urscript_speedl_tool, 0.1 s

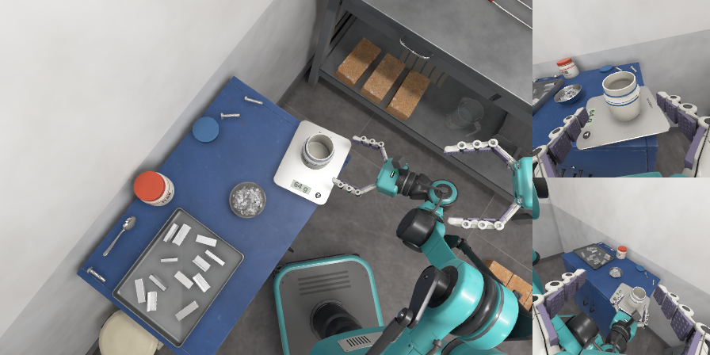R 329 631 102, -91 40 4, 4 -1 100, 116. L 208 922 221, -83 35 44, 47 0 88, 116. Camera 1030, 0 98 18, 100 0 0

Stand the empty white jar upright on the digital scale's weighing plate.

speedl(in_tool([0.000, 0.000, 0.000, 0.00, 0.00, 0.00]), a=5) # right
rq_move(0) # right
speedl(in_tool([0.016, 0.002, -0.014, 0.00, 0.00, 0.00]), a=5) # left
rq_move(0) # left
